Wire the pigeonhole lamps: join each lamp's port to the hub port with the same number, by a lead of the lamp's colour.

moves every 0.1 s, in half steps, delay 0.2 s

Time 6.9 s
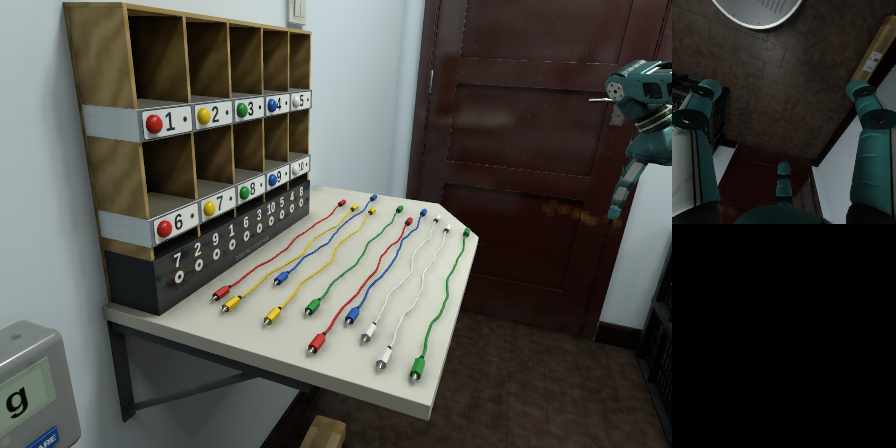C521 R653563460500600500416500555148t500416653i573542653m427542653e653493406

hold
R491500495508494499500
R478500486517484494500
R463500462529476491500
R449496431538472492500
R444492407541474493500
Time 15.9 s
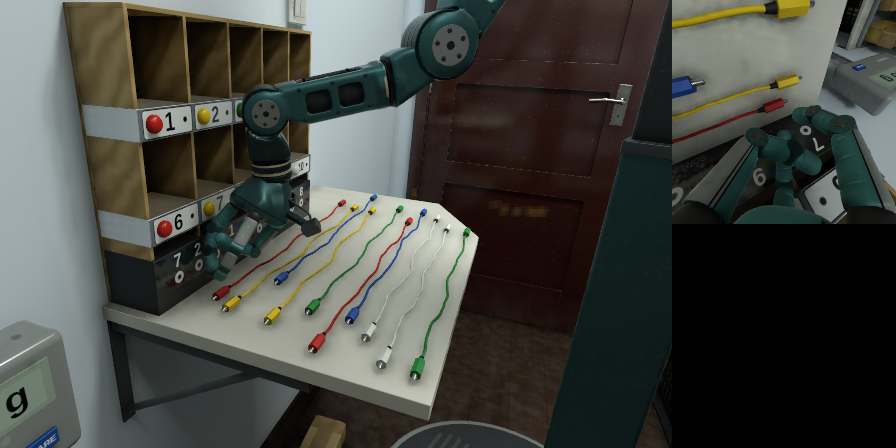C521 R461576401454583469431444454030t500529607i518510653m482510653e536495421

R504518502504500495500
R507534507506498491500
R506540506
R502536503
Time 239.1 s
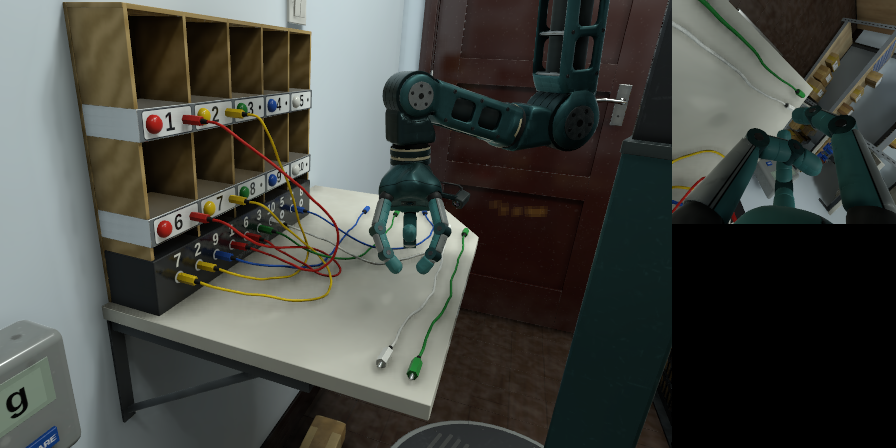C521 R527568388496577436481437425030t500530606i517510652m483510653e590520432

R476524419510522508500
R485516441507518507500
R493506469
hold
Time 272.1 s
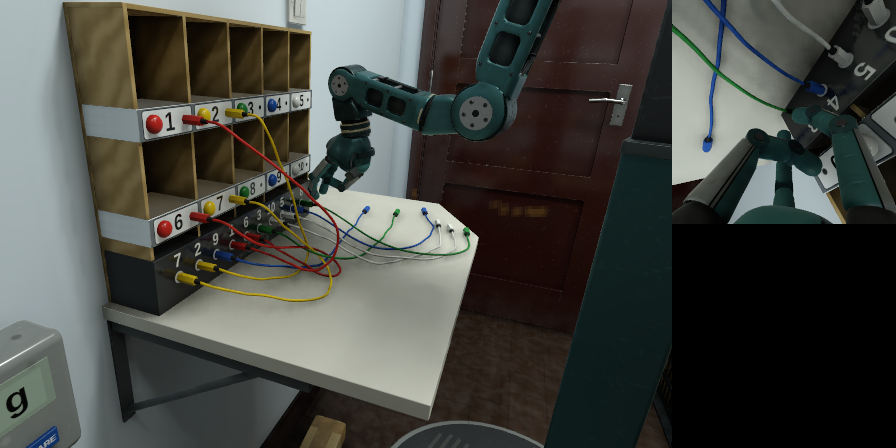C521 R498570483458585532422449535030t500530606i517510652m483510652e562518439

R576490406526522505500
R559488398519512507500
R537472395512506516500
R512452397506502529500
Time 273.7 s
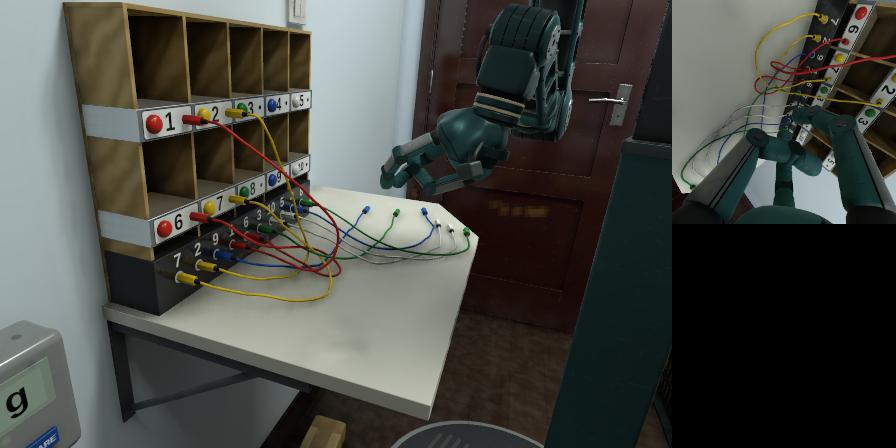C521 R526544402431566531449426543030t500530606i517510652m483510652e587519444

R501518417504426500500
R488490416496430509500
R486480427495446510500
R489482448495462510500
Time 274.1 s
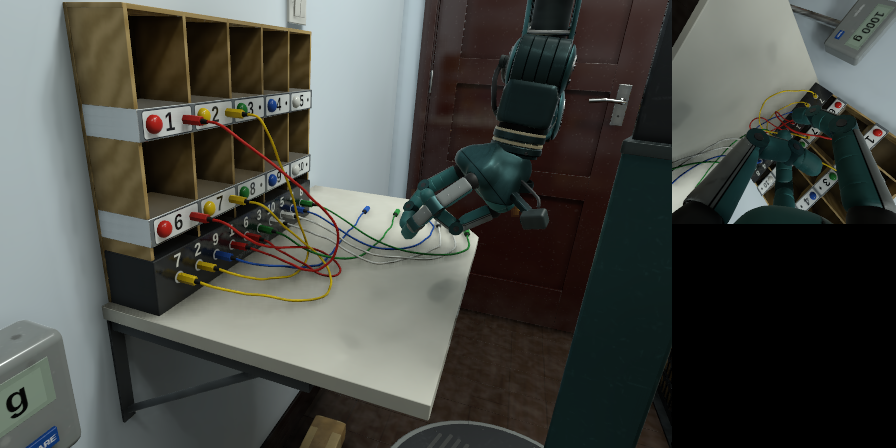C521 R528552384426567497433426504030t500530606i517510652m483510652e584519444

R493490474497480507500
R498496492
hold
R500500500500500500500
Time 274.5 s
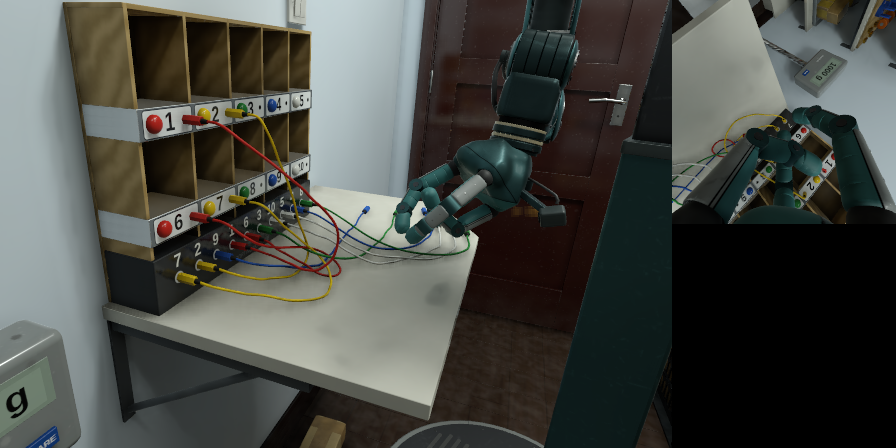C521 R526549374425562478438422490030t500530606i517510652m483510652e584519443

B499500499
B492500498
B478500496
B463500494
B452500492
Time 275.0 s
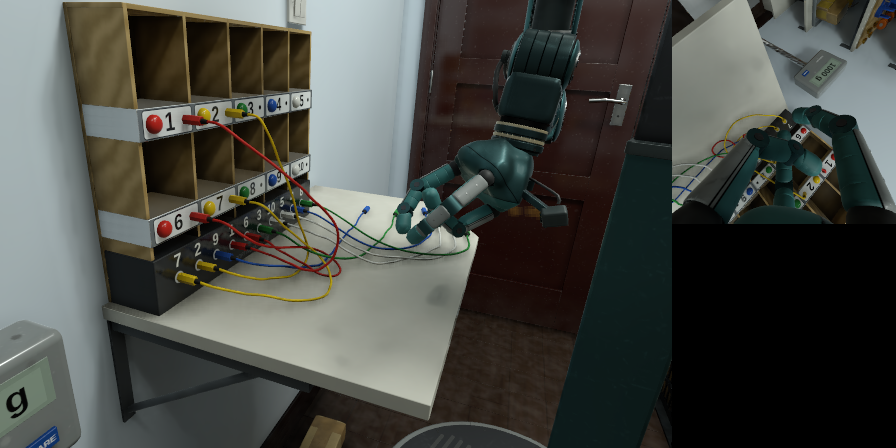C521 R527549373425562478438422491030t500530606i517510652m483510652e584519442

B445500490
B442501489
B445501490
B452500492
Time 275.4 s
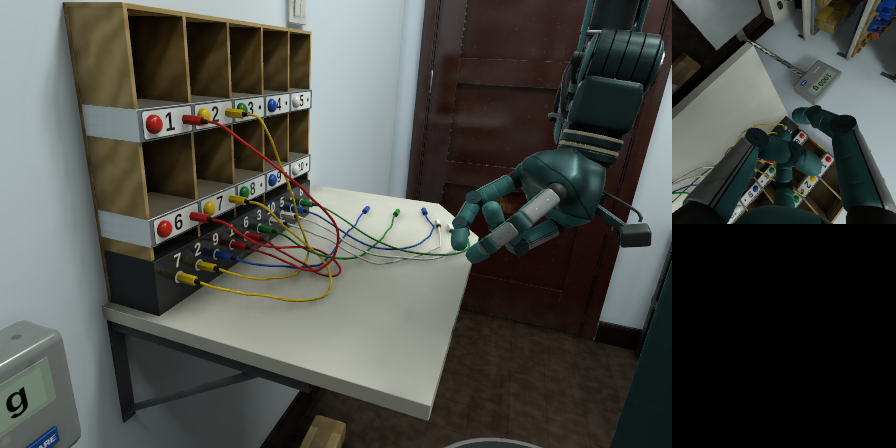C521 R543549360424562480438422492030t500530606i517510652m483510652e600519429

B463500495
B477500495
R496500505 B491500497
B500500493
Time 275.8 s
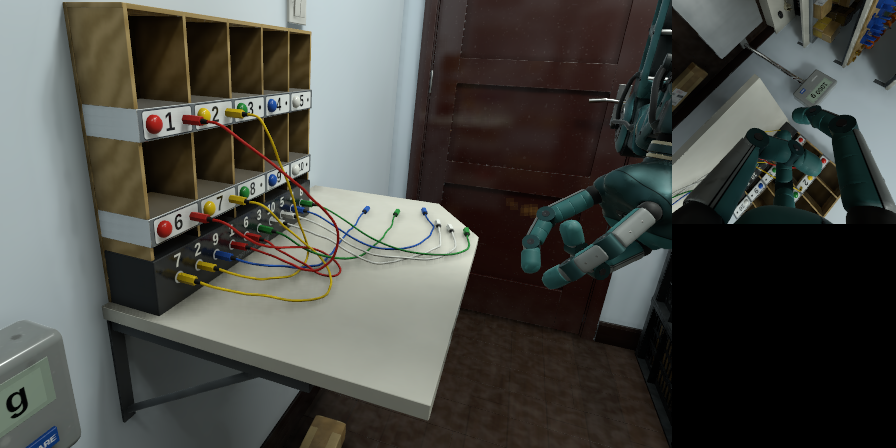C521 R557548348424562482438422493030t500530606i517510652m483510652e616519415

B504500484
B505500472
B506500461
R502500499 B507500452
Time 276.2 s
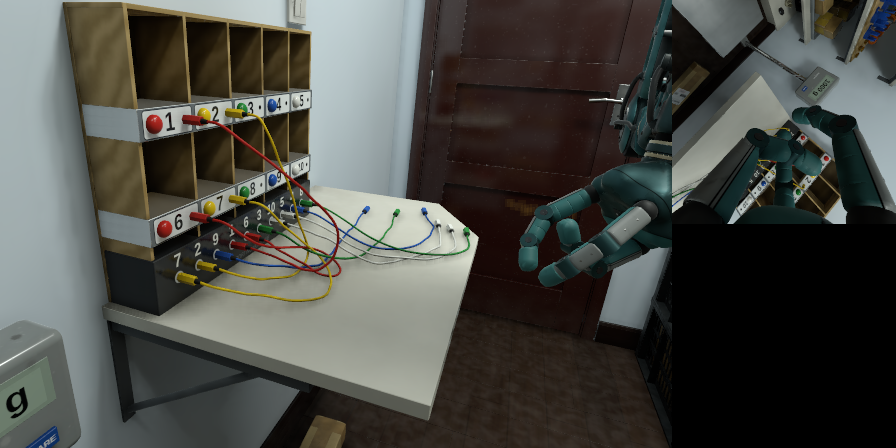C521 R555549351423562484438422496030t500530606i517510652m483510652e618519414

B509500444
B510499437
B511499431
B512499426
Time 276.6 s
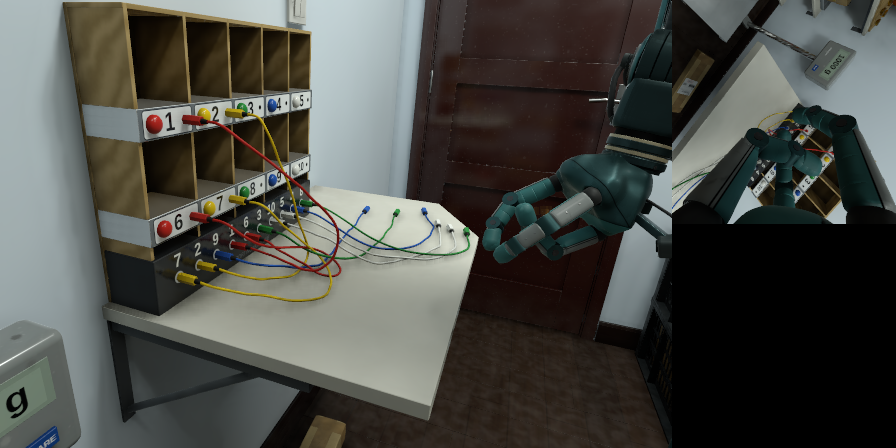C521 R548549364422562496438422505030t500530606i517510652m483510652e620519417

B512499424
B513499421
B513499422
B512499423
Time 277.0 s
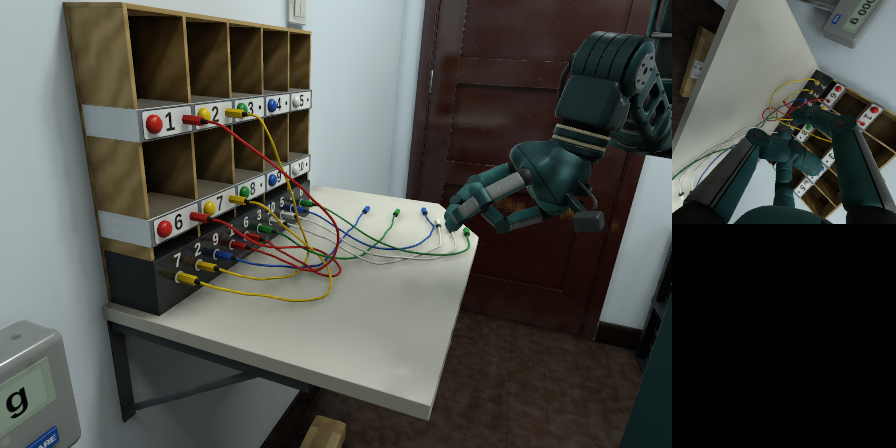C521 R542549387423562514440422519030t500530606i517510652m483510652e624519421

B512499426
B511499431
B510499437
B509499444
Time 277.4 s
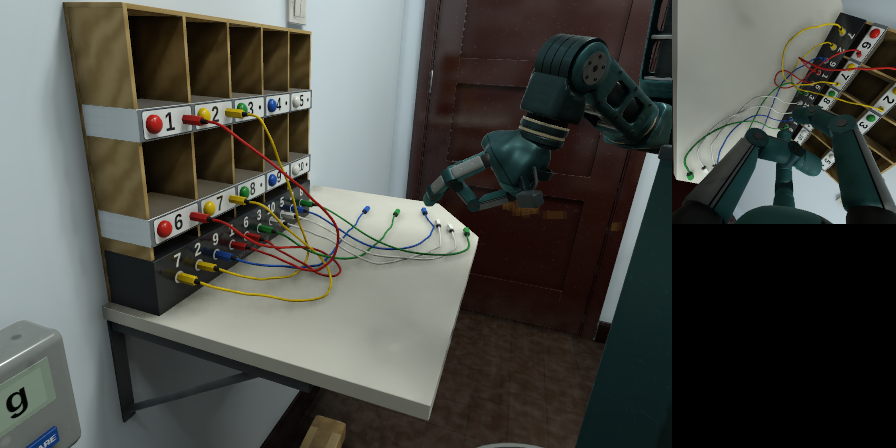C521 R541549410428562531446422532030t500530606i517510652m483510652e628519425

B508499453
B506500462
B504500472
R500500498 B503500483
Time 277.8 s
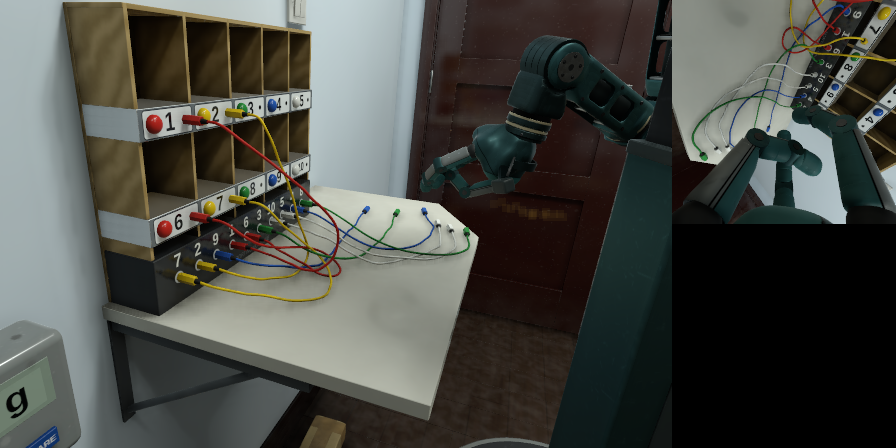C521 R543549427434562542452422541030t500530606i517510652m483510652e632519427

B502500493
R500500498 B507500504
B517500516
B530501528
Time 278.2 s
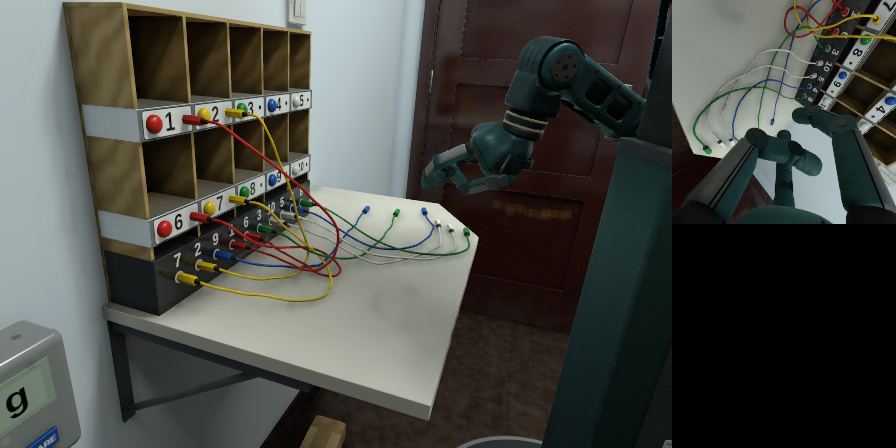C521 R544549431436562545454422543030t500530606i517510652m483510652e634519428

R499500508 B542501537
B551502544
B558502550
B562503553
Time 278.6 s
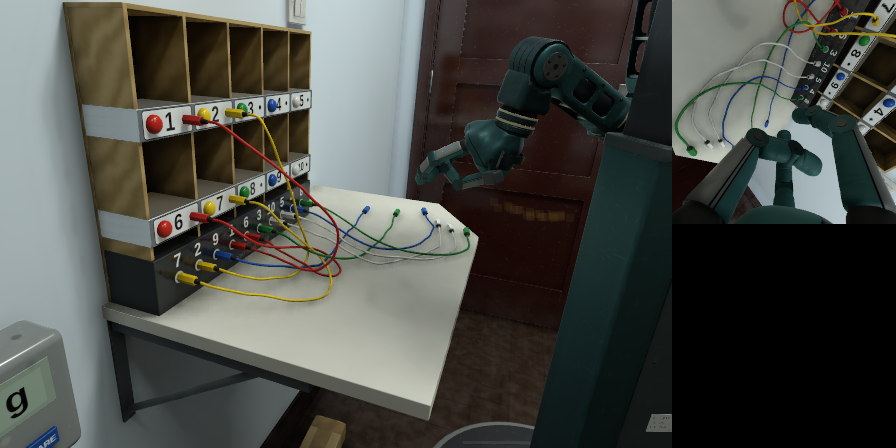C521 R542548438433562540451422538030t500530606i517510652m483510652e632519441

B563503554
B561503553
B557503549
B551502543
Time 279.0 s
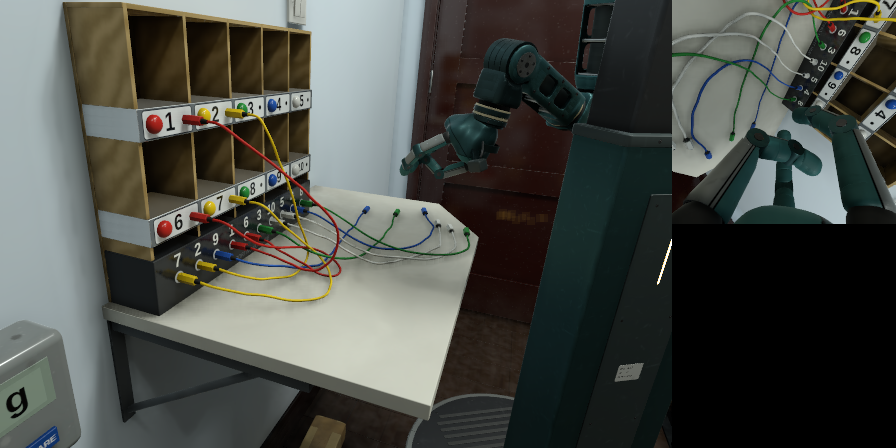C521 R536548453427562528445422530030t500530606i517510652m483510652e625519469

B542502534
B532501526
B519501516
B507500506
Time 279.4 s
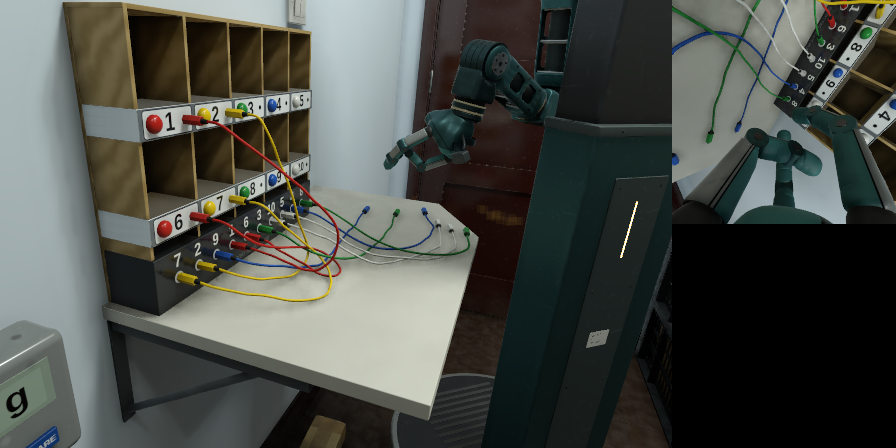C521 R530549464424562518442422523030t500530606i517510652m483510652e615519492

hold
hold
hold
hold
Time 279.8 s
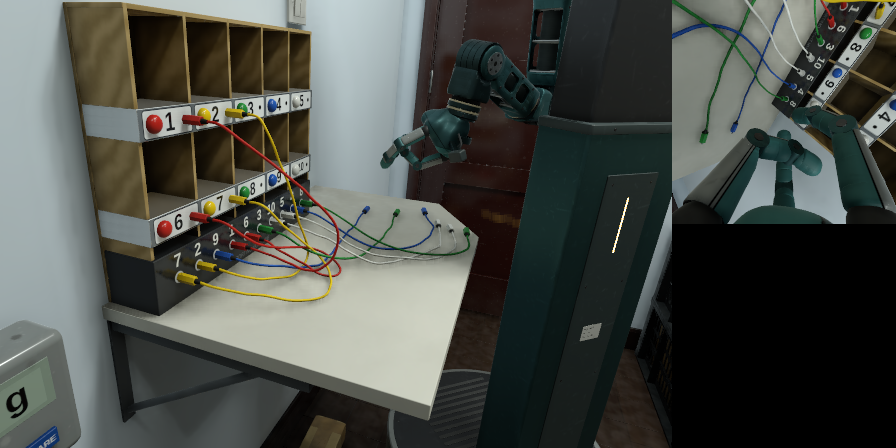C521 R529549465424562517441422522030t500530606i517510652m483510652e613519497

hold
E509503
E531509
E562519
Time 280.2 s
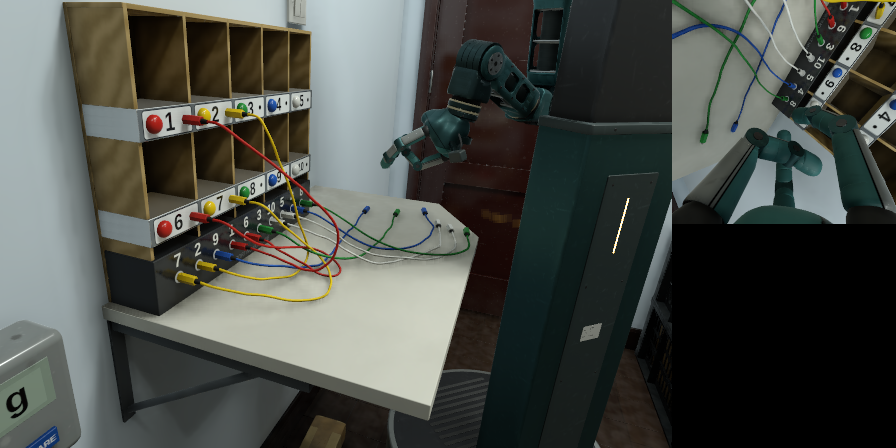C521 R529549465424562517441422522030t500530606i517510652m483510652e613519497

E595529
E622537
E638542
E642543
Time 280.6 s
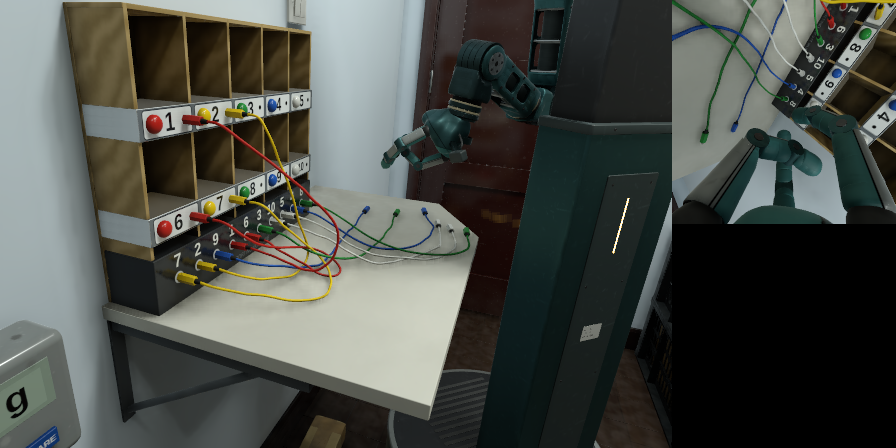C521 R529549465424562517441422522030t500530606i517510652m483510652e613519497

E634541
E613534
E582525
hold
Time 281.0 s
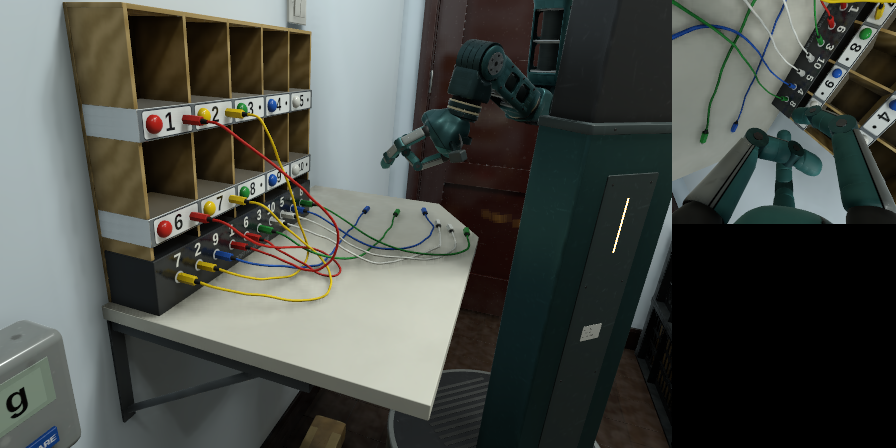C521 R529549465424562517441422522030t500530606i517510652m483510652e613519497

hold
hold
hold
hold
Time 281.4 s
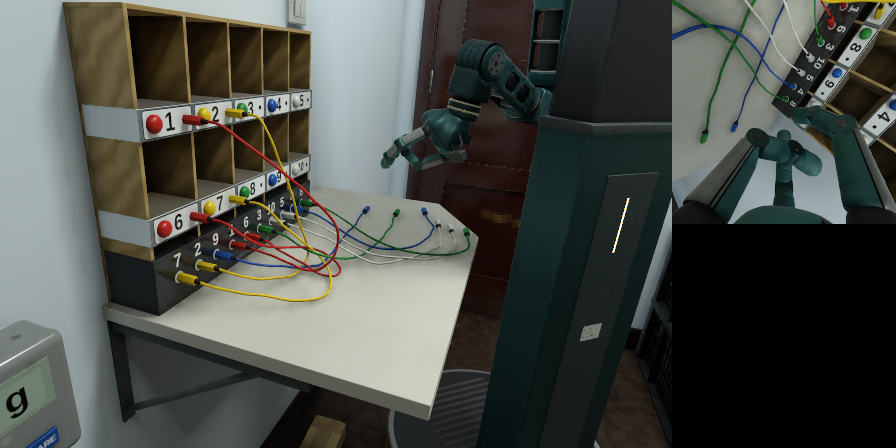C521 R529549465424562517441422522030t500530606i517510652m483510652e613519497

hold
hold
R500498500
R500486500e500486500
R500470500e500468500
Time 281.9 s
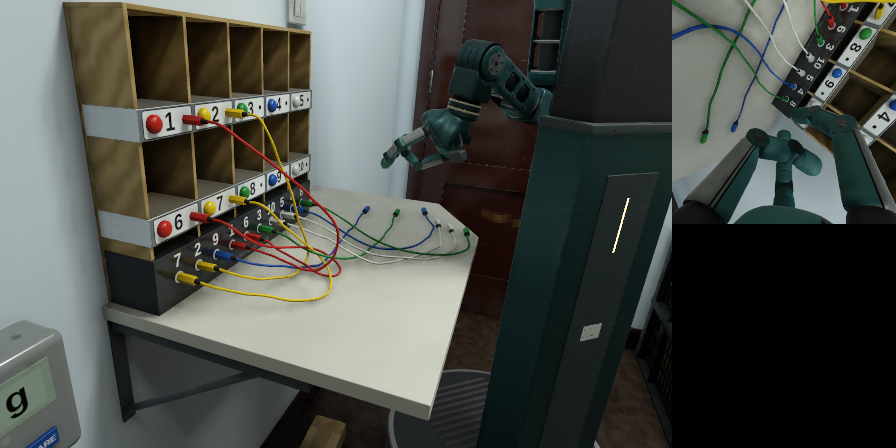C521 R529549465424562517441422522030t500530606i517510652m483510652e613519497

R500460500e500458500
R500458500e500458500
R500466500e500464500
R500482500e500478500
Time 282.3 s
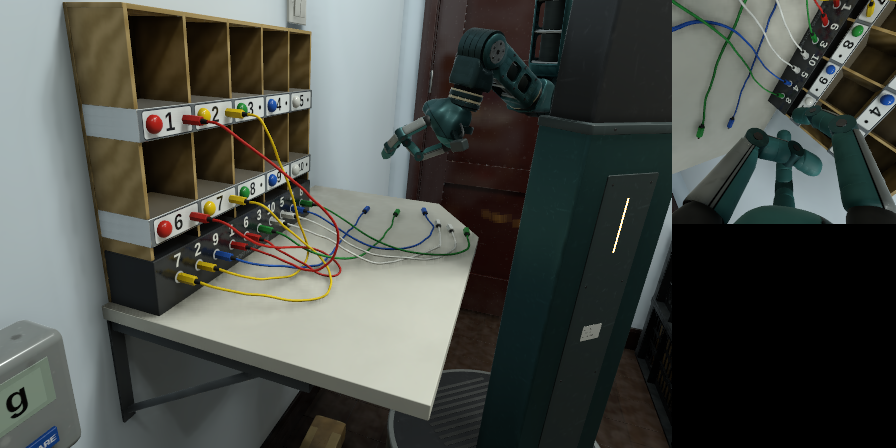C521 R529543465424562517441422522030t500530606i517510652m483510652e613514497

hold
hold
hold
hold
